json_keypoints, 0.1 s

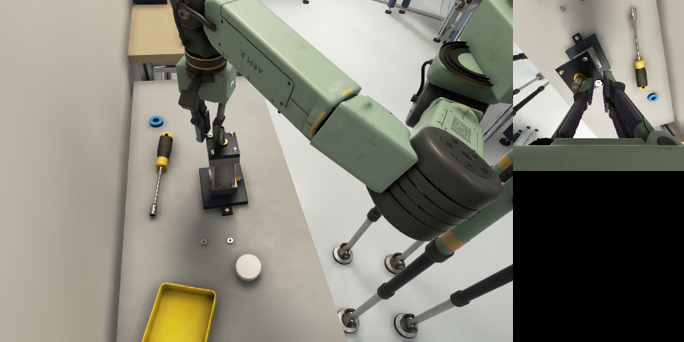R 679 90 164, 0 0 -100, 99 -17 0, 15. Base. Camera 575 513 584, 1 -63 -78, -99 -11 8
{"arm": {"points": [678.6, 90.9, 284.0, 661.2, 93.4, 164.0, 695.9, 87.5, 164.0]}, "base": [0.0, 0.0, 0.000]}

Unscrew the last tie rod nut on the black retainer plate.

{"arm": {"points": [679.0, 90.9, 282.8, 665.2, 101.7, 162.8, 692.4, 79.5, 162.9]}, "base": [-0.1, 0.1, 0.000]}
